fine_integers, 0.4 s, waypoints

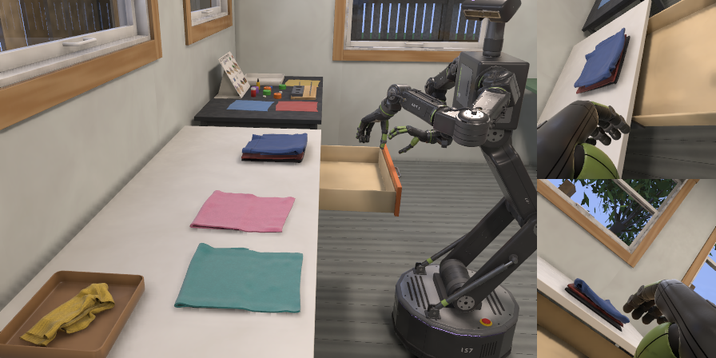R 290 -238 863, 80 4 -60, 60 5 80, 69, tips 15 5 124, 21 89 125, 4 88 125, -12 89 122, -28 92 108. L 432 174 998, 6 5 -100, -59 81 1, 69, tips 15 -5 124, 21 -89 125, 4 -89 125, -12 -89 122, -28 -91 108. Base. Camera 609 1873 1534, 11 -92 -38, -99 -12 0
29025,-23760,86308,16067,17246,8441,6898,1464,471,12396,2070,8893,12540,424,8846,12532,-1233,8930,12200,-2760,9192,10797,43162,17376,99766,-9525,29191,446,6938,1517,-469,12422,2114,-8893,12514,438,-8920,12476,-1206,-8905,12201,-2756,-9133,10847,0,0,0

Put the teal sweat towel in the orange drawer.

40498,-17714,90924,18039,21133,4622,7016,1474,385,12390,2066,8949,12535,428,8903,12530,-1229,8987,12195,-2753,9204,10794,43686,13670,96236,-14697,26897,676,7024,1528,-410,12418,2111,-8931,12511,442,-8961,12476,-1203,-8941,12199,-2723,-9057,10834,4,5,0
